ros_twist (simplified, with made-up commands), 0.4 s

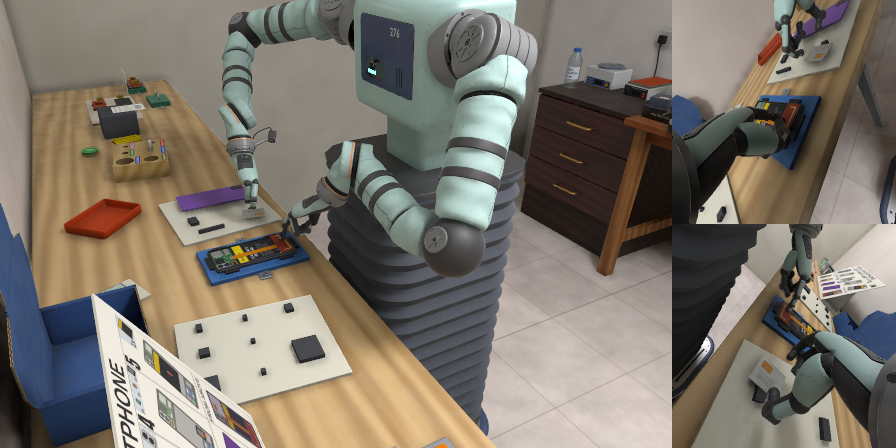R 310 -176 38, 0 0 -100, 25 97 0, 30, tips 13 10 91, 13 68 92, 6 37 62. L 262 21 31, 0 0 -100, -88 48 0, 0, tips 27 -66 80, 25 -92 102, 5 -34 54. Base. Camera 625 878 585, -39 -78 -49, -89 45 -1

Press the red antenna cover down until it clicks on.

right_twist: {linear: {x: -0.002, y: 0.001, z: 0.001}, angular: {x: 0.00, y: 0.00, z: 0.00}}
right_gripper: {position: 0.030}
right_thumb: {thumb_x: 0.000, thumb_y: 0.000, thumb_z: 0.000}
right_index: {index_x: 0.000, index_y: 0.000, index_z: 0.000}
right_middle: {middle_x: 0.000, middle_y: 0.000, middle_z: 0.000}
left_twist: {linear: {x: -0.001, y: 0.001, z: -0.042}, angular: {x: 0.00, y: 0.00, z: 0.00}}
left_gripper: {position: 0.000}
left_thumb: {thumb_x: 0.000, thumb_y: 0.000, thumb_z: 0.000}
left_index: {index_x: 0.000, index_y: 0.000, index_z: 0.000}
left_middle: {middle_x: 0.000, middle_y: 0.000, middle_z: 0.000}
cmd_vel: {linear: {x: 0.000, y: 0.000}, angular: {z: 0.000}}
